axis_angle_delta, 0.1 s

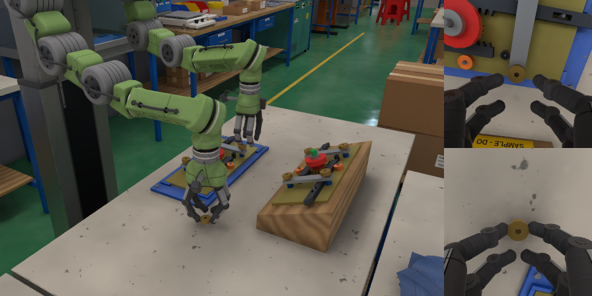R 645 -249 32, 1 0 -100, -95 -30 -1, 21, tips 18 -18 146, 18 19 147, -18 10 144, -18 -10 144. L 589 79 82, 1 1 -100, -14 99 1, 33, tips 18 24 146, 18 -24 146, -18 -24 146, -18 24 147. Base. Camera 1057 -899 598, -44 77 -45, 87 50 0

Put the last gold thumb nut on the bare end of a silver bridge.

right position: -2.5 4.2 2.2; rotation: 0.01 0.01 1.00 5.5; gripper: 0.6; thumb: 0.1 0.8 -0.3; index: 0.0 -1.2 -0.4; middle: 0.0 -0.2 -0.1; ring: 0.0 0.3 -0.1
left position: -2.1 3.8 2.0; rotation: -0.03 0.09 1.00 5.5; gripper: 3.0; thumb: 0.0 -0.2 0.0; index: 0.0 0.3 0.0; middle: 0.0 0.2 0.0; ring: 0.0 -0.3 0.0
base: 0.0 0.0 0.0
